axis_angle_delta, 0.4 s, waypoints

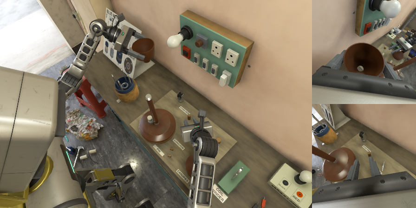R 529 -15 907, 28 72 -63, 92 -40 -5, 29. L 543 318 1078, 61 -62 -50, -71 -70 0, 96. Base. Camera 298 -295 1624, 19 52 -83, 83 -54 -14

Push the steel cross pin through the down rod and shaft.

right position: 4.5 -3.4 -5.9; rotation: -0.21 0.05 -0.98 27.8; gripper: 2.4
left position: 0.0 0.0 0.0; gripper: 9.3
base: 0.0 0.0 0.0
